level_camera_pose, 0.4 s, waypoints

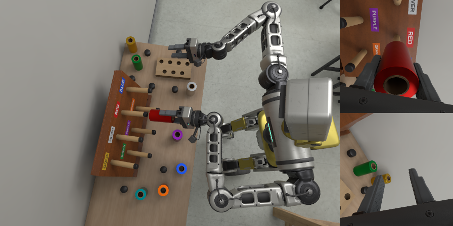R 10 934 511, -94 30 15, -27 -93 24, 42. L -25 922 207, -94 31 15, -27 -93 25, 51. Base. Camera 1228, 0 97 23, 100 0 0
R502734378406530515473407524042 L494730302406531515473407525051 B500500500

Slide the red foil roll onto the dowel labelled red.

R502733378406530515474407524042 L474737305406531515473407525046
